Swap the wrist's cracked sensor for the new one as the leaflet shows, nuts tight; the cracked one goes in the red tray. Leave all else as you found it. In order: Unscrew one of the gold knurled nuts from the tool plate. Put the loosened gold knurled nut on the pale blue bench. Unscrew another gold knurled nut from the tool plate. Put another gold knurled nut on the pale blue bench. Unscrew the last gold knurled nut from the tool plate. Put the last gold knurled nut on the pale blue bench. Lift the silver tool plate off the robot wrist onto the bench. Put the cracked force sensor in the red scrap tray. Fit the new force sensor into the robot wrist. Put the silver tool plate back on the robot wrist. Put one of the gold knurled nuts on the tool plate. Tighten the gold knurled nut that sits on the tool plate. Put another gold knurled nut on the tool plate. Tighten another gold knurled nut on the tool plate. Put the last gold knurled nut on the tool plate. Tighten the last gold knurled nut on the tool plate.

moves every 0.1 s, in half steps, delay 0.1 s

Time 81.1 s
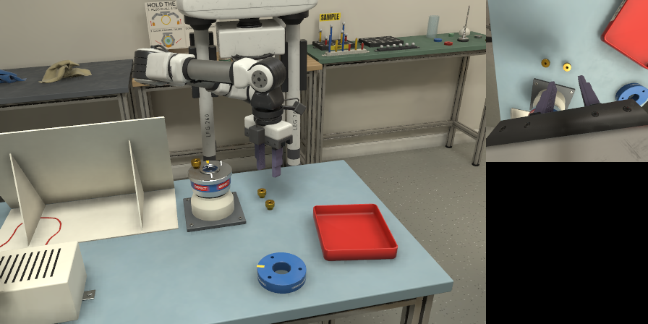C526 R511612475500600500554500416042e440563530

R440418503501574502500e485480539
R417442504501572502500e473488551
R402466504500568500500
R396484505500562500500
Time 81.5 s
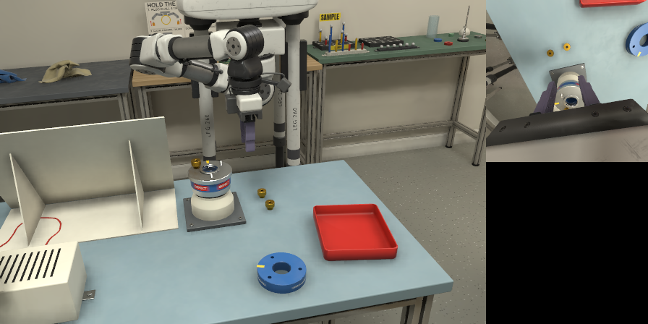C526 R495599476500600500505500400042e436559541

R395498506500556500500
R396510505501552502500
R405520504501546502500
R436538504500532500500
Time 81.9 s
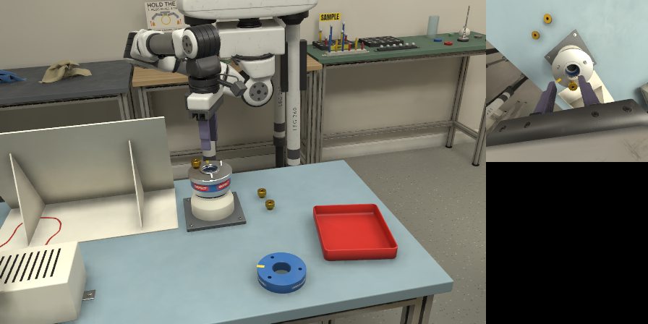C526 R473600477500600500466500406042e430559553

R468552502500516500500
R491554501
R498548501
R500528500
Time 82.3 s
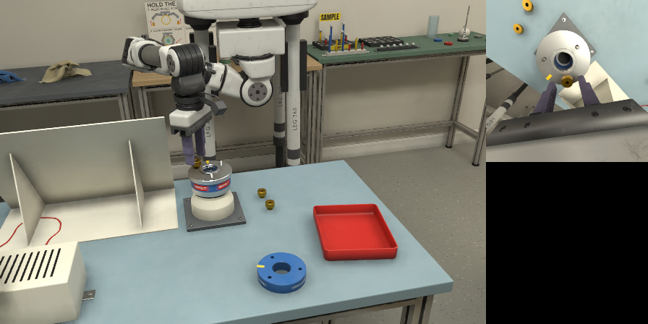C526 R469611477500600500460500408042e427564556

R500510500
hold
hold
R500500500500500500467
hold
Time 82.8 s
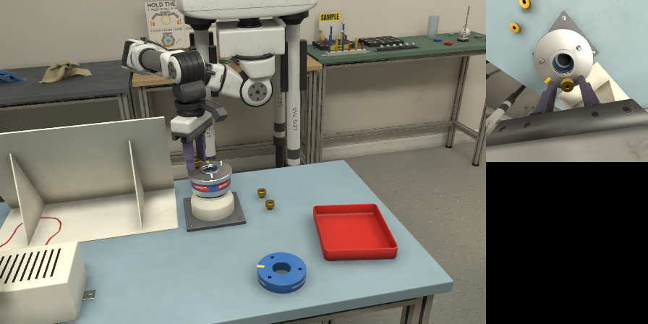C526 R469612477500600500460500408042e427565556

hold
hold
hold
hold
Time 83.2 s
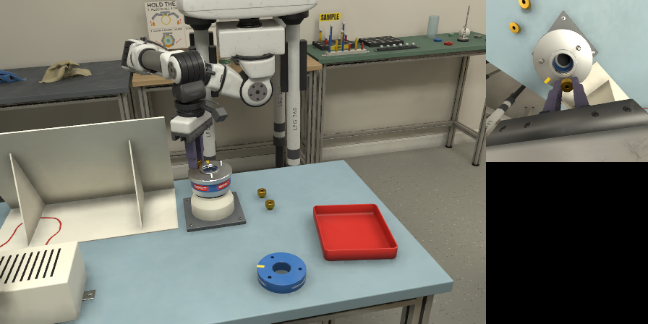C526 R469612477500600500460500408021e427565556

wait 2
R500500500500458500500
R501498502500414500500
R501498502500394500500
R501498502500392500500e492534488
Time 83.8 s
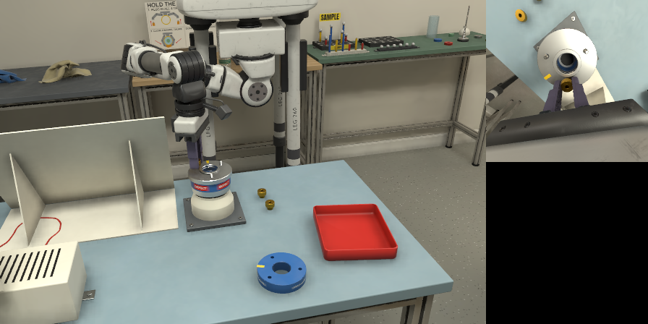C526 R469612477500600500498500400020e425570554

R500498500502392499500e496520493
R500498500502394499500e500498500
R500498500500394500500
R500498500499400498511e502490503
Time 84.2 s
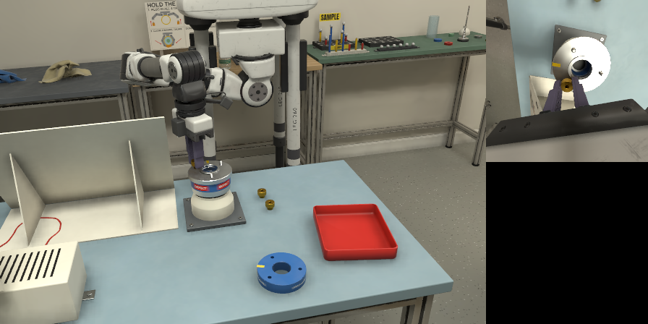C526 R469612478500600500569500428020e425573553

R500498500500438500500
R500500500500486500500e504482507
R500500500500542500500
R500498500500588500500
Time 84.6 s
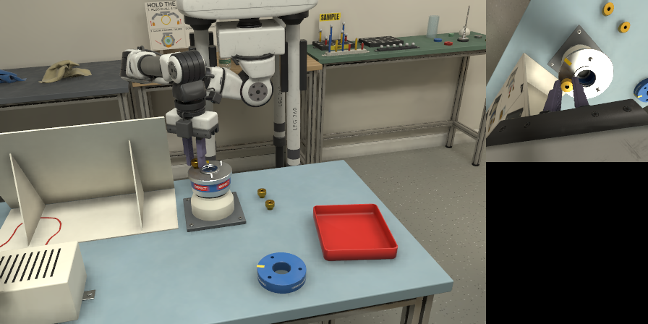C526 R469612478500600500588500453030e426569555

R500498500500610500500
R500500500500614500500e507476507
R500500500500614500500e504488502
R500500500500606500478e501494502
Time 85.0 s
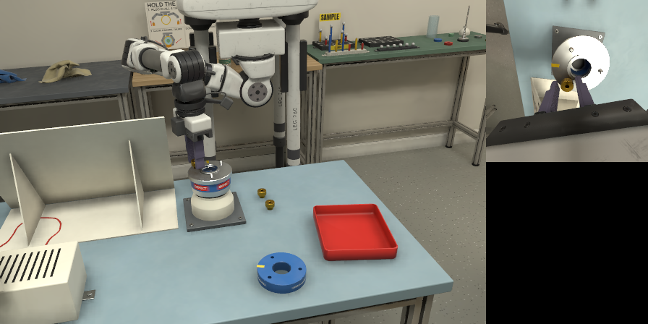C526 R469612478500600500530500404031e427564556

R500500500500568500500
R500500500500518500500
R500500500500458500500
R500500500500412500500
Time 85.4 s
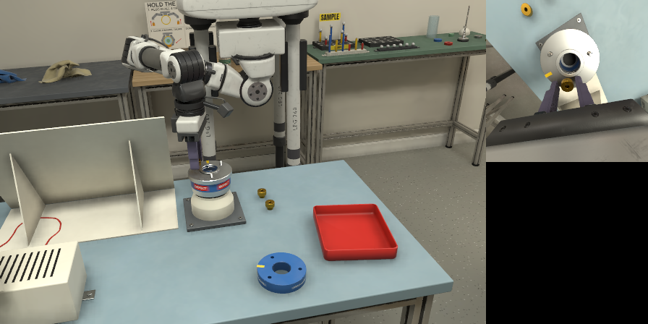C526 R469612478500600500495500400024e427564556

R501500502500390500500
R501502502500386500500
R500500500502386499500e496522491
R500502500502392499510e501504497
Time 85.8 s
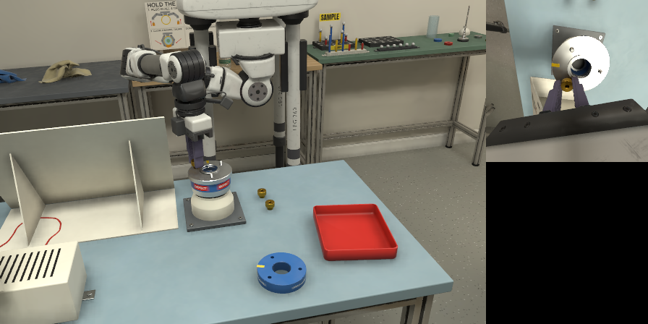C526 R469612478500600500567500426021e425572554

R500502500500432500500
R500502500500484500500
R500502500500542500500
R500500500500588500500
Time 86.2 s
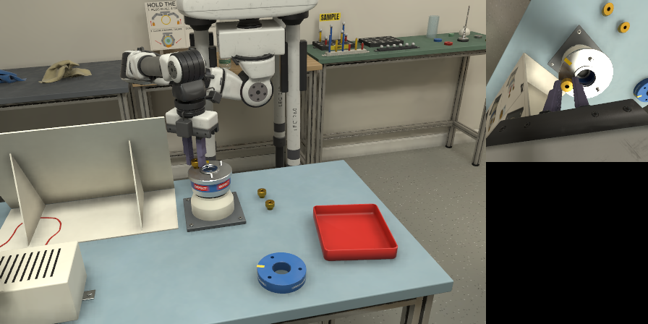C526 R469612478500600500588500453031e425571554

R500498500500610500500
R500500500500614500500
R500500500500614500500e508472509
R500500500500614500500e505484504
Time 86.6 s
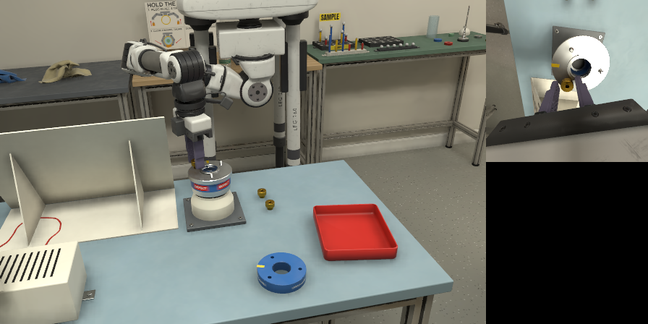C526 R469612477500600500530500404031e427563556

R500500500501614502500e500498500
R500500500501606502478e499502498
R500500500500568500500
R500500500500518500500
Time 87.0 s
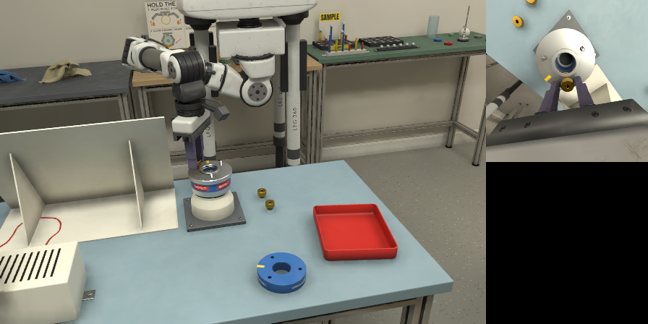C526 R469612477500600500452500412023e427563556

R501500502500458500500
R501500502500412500500
R501500502500390500500
R501500502499384498500
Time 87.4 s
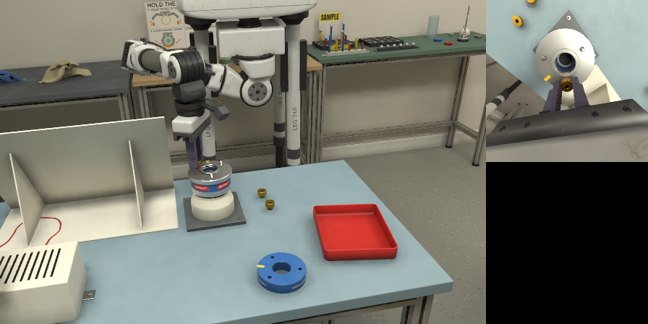C526 R469612477500600500489500401021e426568554

R501500502501384497500e493532490
R501500502501384497500e499506498
R501500502500384500500
R501500502500392500510e501494502
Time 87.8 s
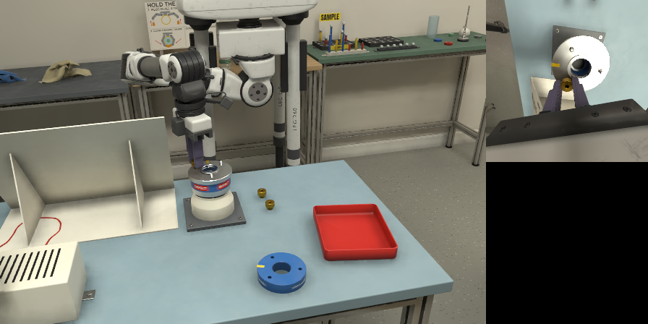C526 R469612477500600500567500426021e425572553

R501500502502432499500e503484505
R501500502502484499500
R501500502500544500500
R500500500500588500500
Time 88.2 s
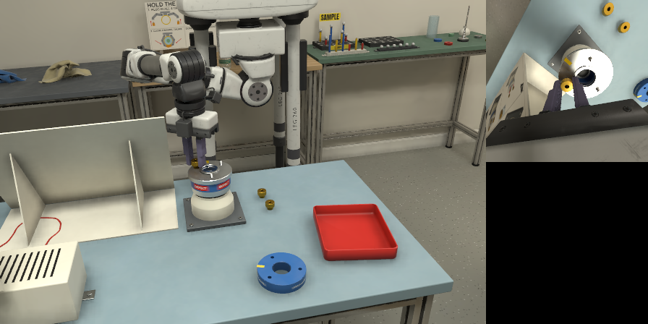C526 R469612478500600500588500453030e426569554

R500500500500610500500
R500500500500614500500
R500500500500614500500e505484504
R500498500500614500500e503494501
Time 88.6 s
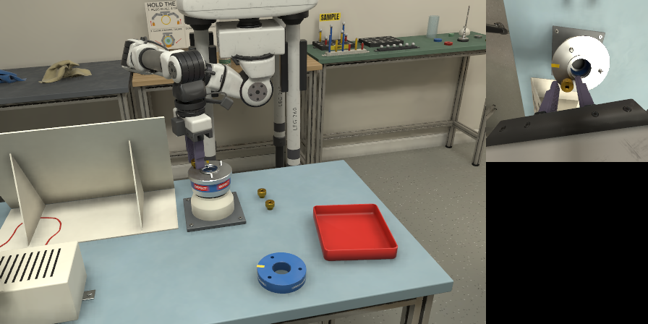C526 R469612478500600500530500404031e427563556

R500500500500614500500e499504498
R500500500500606500500
R500500500500568500500
hold
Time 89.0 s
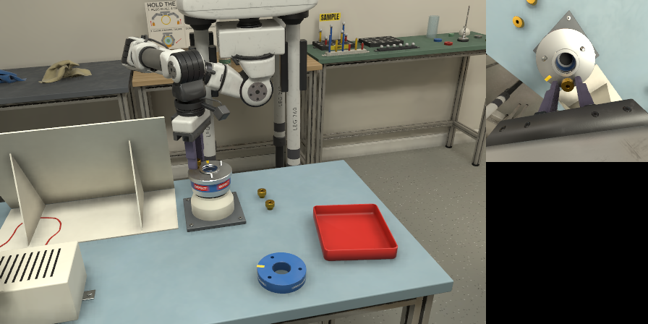C526 R469612478500600500454500411031e428561557

R500500500500504500500
hold
hold
R500500500500498500478
R500500500500490500500
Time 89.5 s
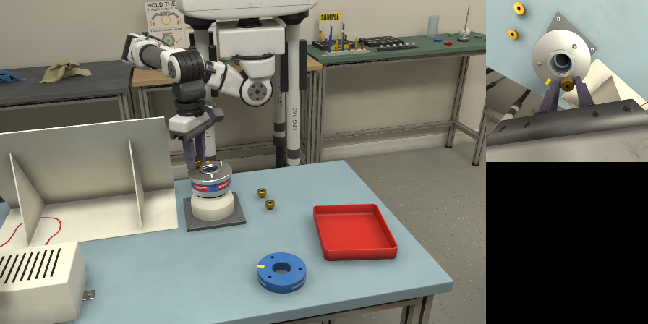C526 R469612478500600500451500413029e428561557

R500500500500454500500
R500500500500414500500
R501500502500392500500
R501500502500386500500
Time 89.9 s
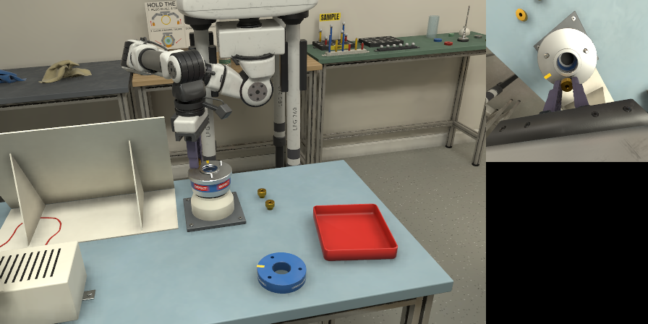C526 R469612477500600500500500400020e426567555

R501500502502384499500
R501500502502384499500e498512494
R501500502502386499500e499506498
R501500502502394499511e499504498
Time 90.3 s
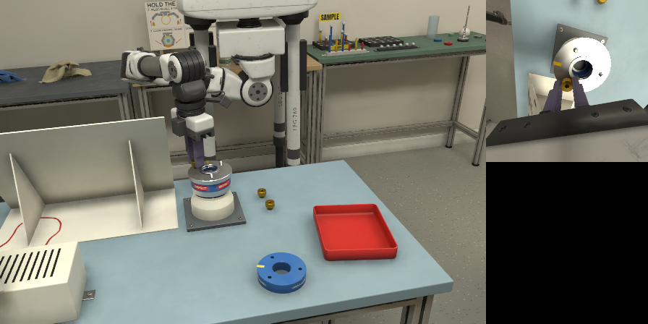C526 R469612477499600500574500433020e425572553

R501500502502432499500
R501500502502482499500e503492501
R501500502502542499500
R500500500500588500500
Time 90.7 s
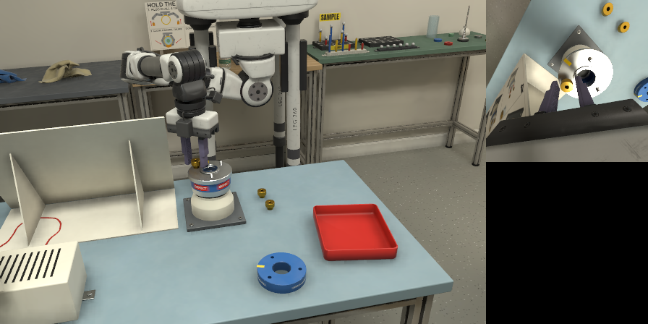C526 R469612478500600500585500447031e425570554

R499500498500610500500
R500500500500614500500
R500500500500614500500e508474509
R500500500500614500500e505486504
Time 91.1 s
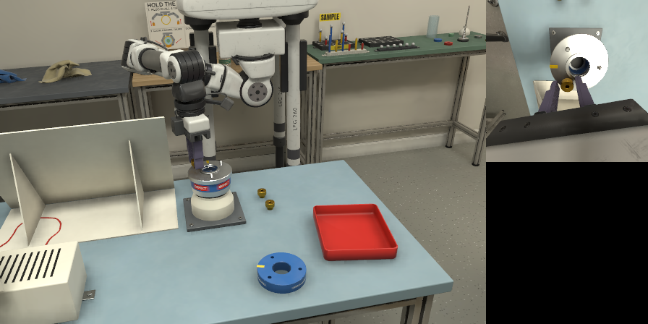C526 R469612478500600500520500402031e427563556

R500500500501614502500e500500500
R500500500501608502478e499502498
R500500500498568501500
R500500500498516501500
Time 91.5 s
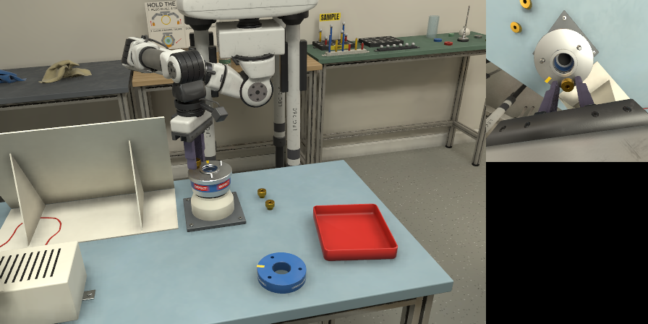C526 R469612478500600500451500413031e427563556

R500500500500456500500
R501500502502412499500
R501500502502390499500
R503500501502386499500
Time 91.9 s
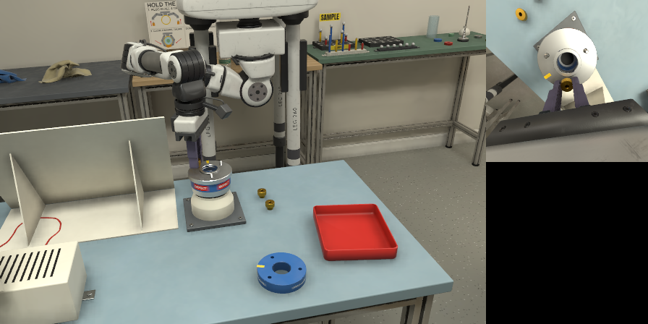C526 R469612477499600500501500400021e426569555

R503500501502386499500e496520491
R501500502502386499500e499504498
R501500502502386499500e499504498
R501500502502392499510e501496502
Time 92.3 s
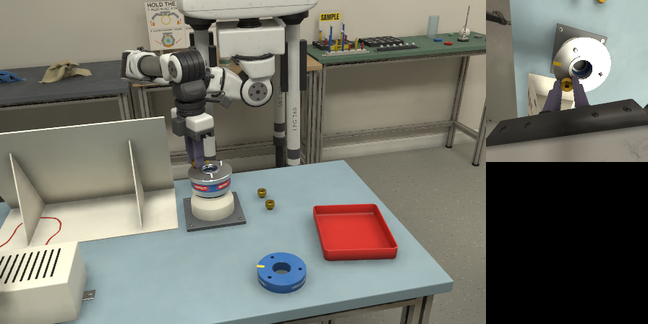C526 R469612477499600499574500433021e425572554

R501500502502432499500
R501500502502484499500
R501500502502542499500
R500500500502588499500e509464511
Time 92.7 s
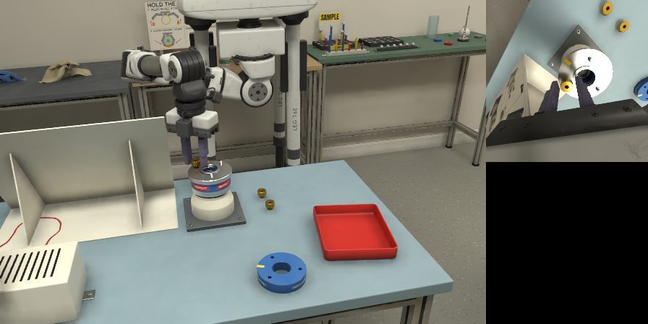C526 R469612478500600500585500447031e425570554

R500500500501610502500
R500498500501614502500
R500500500500614500500e502490503
R500500500500614500500e498502501
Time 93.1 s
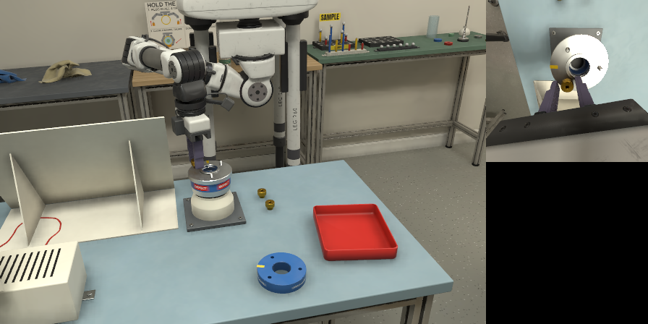C526 R469612478500600500509500400031e427563556

R500502500500614500500e497506499
R500500500498606501478
R500500500498568501500
R500498500500518500500
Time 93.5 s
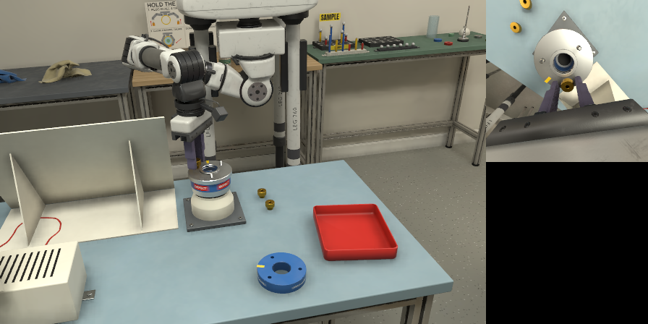C526 R469612478500600500451500413031e428561557

R500500500500458500500
R500500500500412500500
R500500500502390499500
R501500502502386499500
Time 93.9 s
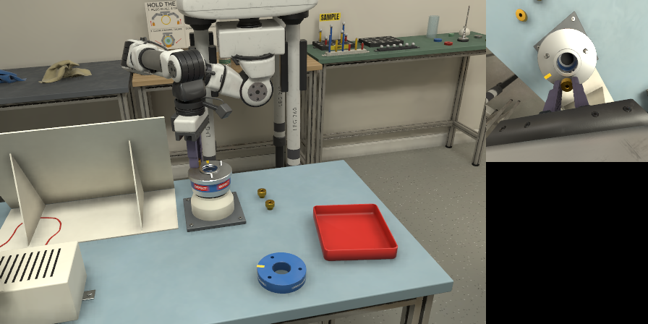C526 R469611477500600500500500400020e426567555

R501500502502386499500
R501500502502386499500e498512494
R500500500500384500500e499506498
R500502500502392499511e499504498
